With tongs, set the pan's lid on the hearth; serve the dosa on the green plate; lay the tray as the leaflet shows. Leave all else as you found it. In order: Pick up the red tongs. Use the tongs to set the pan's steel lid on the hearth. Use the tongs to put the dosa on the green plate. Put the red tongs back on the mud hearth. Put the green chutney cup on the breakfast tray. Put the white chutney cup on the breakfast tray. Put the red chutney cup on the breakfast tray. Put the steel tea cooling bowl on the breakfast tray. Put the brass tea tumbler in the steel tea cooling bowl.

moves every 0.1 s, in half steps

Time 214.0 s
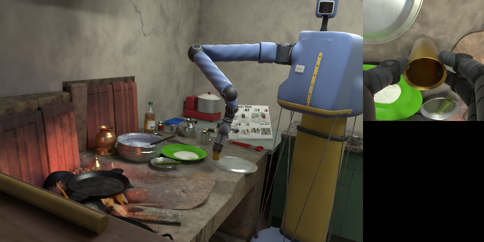C513 R565648733480598504477499403043t500467676i515532678m485534678e525510803

R475418576e509442617
R475420576e516448622
R475420576e524456625
R476422579e533460632
R475426580e540466630
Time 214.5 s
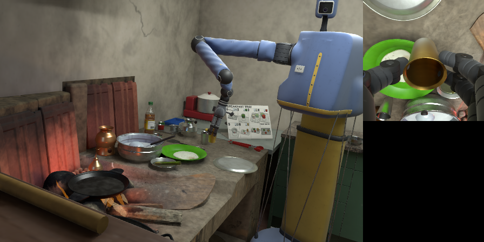C513 R558627753480598504477499403043t500467676i515532678m485534678e530497835

R473436582e549478631
R472448588e560492636
R471462592
R467474597
R468486600
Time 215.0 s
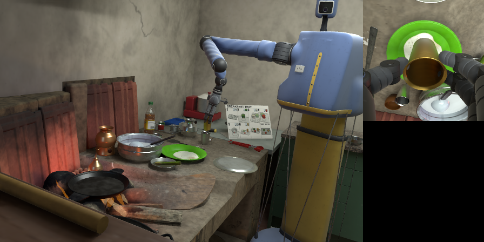C513 R550615778481598504477499403043t500467676i515532678m485534678e548495872

R468492600
R467496602
R467498602
R467498602
R467496602
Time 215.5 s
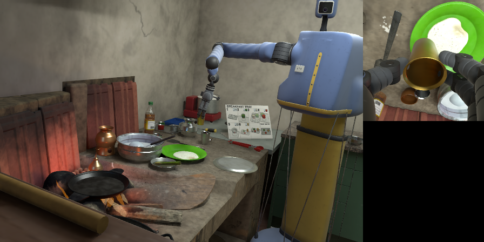C513 R541615805481598504477500403043t500467676i515531678m485534678e575505903

R465496603
R467496604
R466496606e600530559
R466496606e594528550
R464496605e586526542
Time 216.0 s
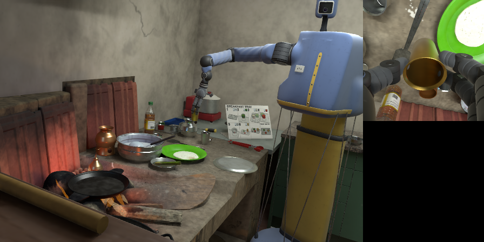C513 R531615833481598504477500403043t500467676i515531678m485534678e601513920

R464496605e577524533
R466496606e571520528
R467496604e563518523
R466496606e553514518
R463494604e544512514
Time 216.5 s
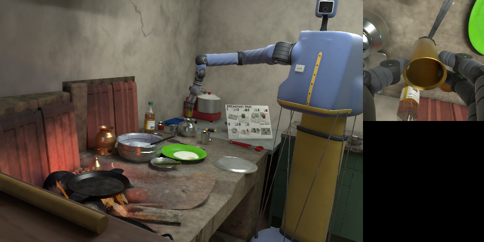C513 R521615862481598504477500403043t500467676i515531678m485534678e619517927

R465498603e538510512
R465496603e530506509
R464494605e523504506
R464496605e512498504
R463496604e506500502
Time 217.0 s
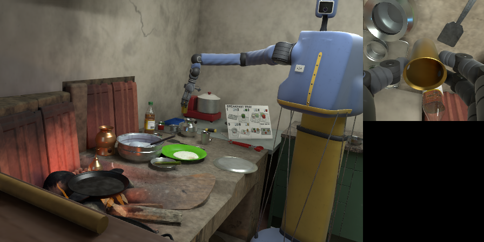C513 R512615891481598504477499403043t500467676i515531678m485534678e627519929

R464498602
R466506599e496496499
R468516593e488500496
R469532584e480504493
R472546576e474504491
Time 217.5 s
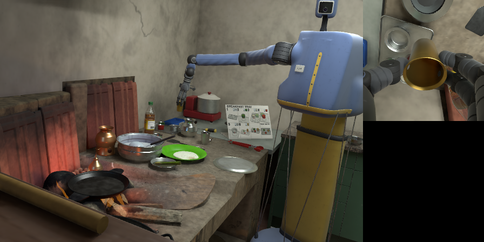C513 R503619917481598504477499403043t500467676i515531678m485534678e626519929

R475564569e468504489
R477576563e465504487
R480584559e460510484
R480586555e448512480
R485574546e455510480
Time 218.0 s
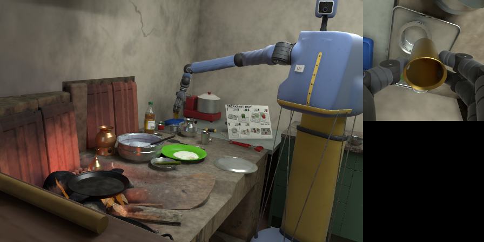C513 R497641935481598504477500403043t500467676i515531678m485534678e617520926

R488552533
R494526518
R498506503
hold
hold
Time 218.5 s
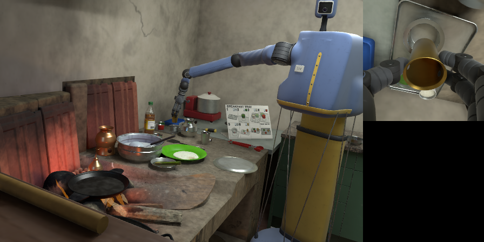C513 R495648940480598505477500403043t500467676i515531678m485534678e613521924

hold
hold
hold
R501496496
R502496494
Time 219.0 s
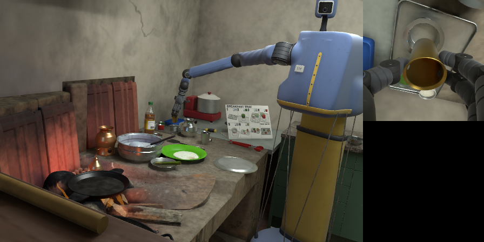C513 R495649940480598505477500403043t500467676i515531678m485534678e613521924

hold
hold
hold
R503510500
R504528501
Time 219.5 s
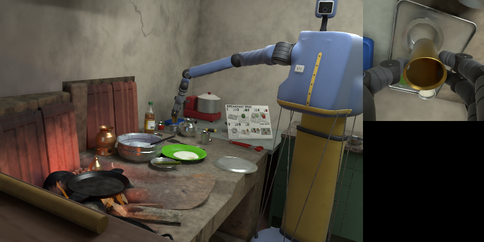C513 R495650939480598505477500403043t500467676i515531678m485534678e613521924

R505546503e472516485
R507556505e468520482
R506550502e466518483
R504536501
R504522498
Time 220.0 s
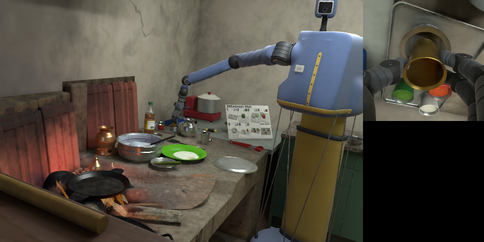C513 R496663940481598505477500403043t500467676i515531678m485534678e608524921

R504512498
R506506499
R506502499
hold
Rt500507498i500494498m500493498
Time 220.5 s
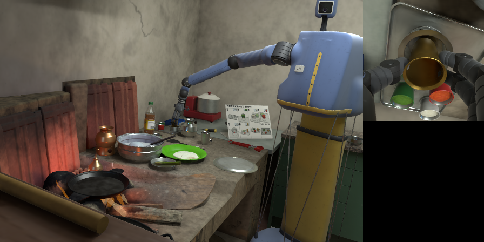C513 R496666941480598505477500403043t500467676i515531678m485534678e607525921

Rt500502500i500498500m500498500
Rt500499500i500501500m500501500
Rt500498500i500503500m500503500
Rt500497500i500504500m500504500
R504498498t500496500i500505500m500504500
